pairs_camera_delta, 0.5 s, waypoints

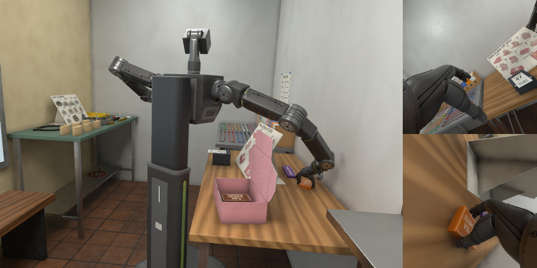R 537 253 1394, 26 81 52, -77 -15 62, 62, tips 13 5 106, 20 81 107, 5 78 105, -8 34 55, -18 33 49. L -187 -163 1825, 54 82 21, -84 54 2, 81, tips 13 7 104, 20 -86 105, 5 -86 105, -8 -34 56, -18 -33 50. Base. Camera 503, 4 -98 -19

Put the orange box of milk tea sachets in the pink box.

R: position x=+0 y=+1 z=+1 rotation rx=-0.1 ry=+0.1 rz=-0.1 grip=+6 thumb thumb_x=+0 thumb_y=-4 thumb_z=-2 index index_x=+0 index_y=+3 index_z=-2 middle middle_x=+0 middle_y=+0 middle_z=+0 ring ring_x=+0 ring_y=+0 ring_z=+1 little little_x=+0 little_y=+0 little_z=+1 | L: rotation rx=+0.0 ry=+0.0 rz=-0.1 grip=-1 thumb thumb_x=+0 thumb_y=+0 thumb_z=+0 index index_x=+0 index_y=+0 index_z=+1 little little_x=+0 little_y=+0 little_z=+0 | base forward=+0 left=+0 turn_left=+0.0
